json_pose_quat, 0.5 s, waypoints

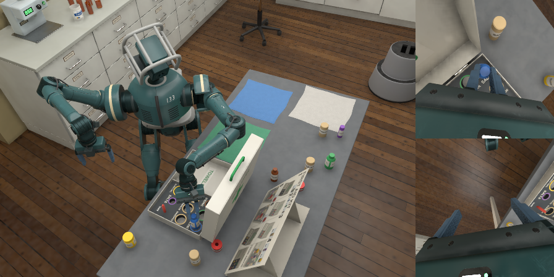R 406 -255 229, 0 0 -100, 0 100 0, 110. L 651 122 115, 50 3 -86, 5 -100 0, 21. Base. Camera 1366 211 1343, -67 0 -74, 8 99 -8
{"right": {"position": [0.406, -0.255, 0.229], "rotation": [0.000, 0.000, 1.000, 0.000], "gripper": 0.110}, "left": {"position": [0.651, 0.122, 0.115], "rotation": [0.008, -0.965, -0.024, -0.261], "gripper": 0.021}, "base": [0.000, 0.000, 0.000]}

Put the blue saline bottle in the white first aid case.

{"left": {"position": [0.650, 0.123, 0.108], "gripper": 0.017}}
